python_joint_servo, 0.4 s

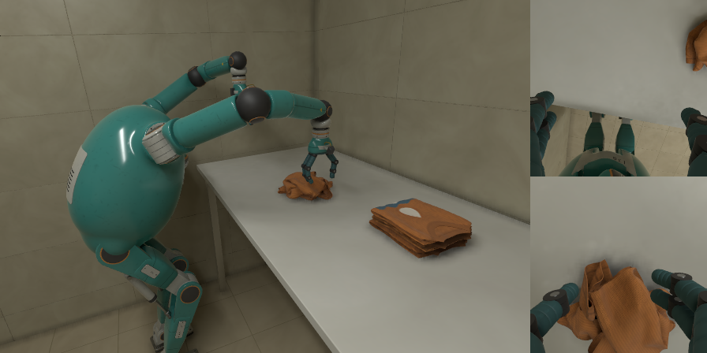R joints -41 133 58 79 117 -77 -153, 533 -416 97, 0 1 -100, -98 19 0, 75, tips 0 -51 146, 12 42 147, -12 41 147. L joints 144 41 -77 88 -61 98 -9, 439 -27 269, 0 0 -100, 0 -100 0, 126, tips 0 75 145, 12 -74 147, -12 -74 147. Torso joints 374. Base. Camera -172 -1207 490, 48 80 -34, 85 -53 -5
right.servo_j([-0.710, 2.329, 1.016, 1.372, 2.048, -1.341, -2.674])
right.gripper.move(0.075)
right.move_thumb(0.000, -0.051, 0.146)
right.move_index(0.012, 0.042, 0.147)
right.move_middle(-0.012, 0.041, 0.147)
left.servo_j([2.511, 0.717, -1.342, 1.531, -1.064, 1.717, -0.157])
left.gripper.move(0.126)
left.move_thumb(0.000, 0.075, 0.145)
left.move_index(0.012, -0.074, 0.147)
left.move_middle(-0.012, -0.074, 0.147)
torso.move(0.374)
base.move(0.000, 0.000, 0.000)

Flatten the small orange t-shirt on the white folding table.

right.servo_j([-0.713, 2.314, 1.003, 1.455, 2.026, -1.294, -2.601])
right.gripper.move(0.055)
right.move_thumb(0.000, -0.036, 0.146)
right.move_index(0.012, 0.034, 0.147)
right.move_middle(-0.012, 0.034, 0.147)
